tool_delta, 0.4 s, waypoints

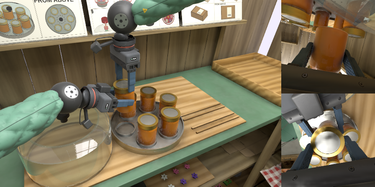R -44 318 562, 1 100 0, -54 0 84, 71. L -49 375 558, 72 37 59, -64 1 77, 67. Base. Camera 559, 2 54 84, 100 -3 0

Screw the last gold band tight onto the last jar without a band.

R500501500500500501487 L500500500498500499525 B500500500
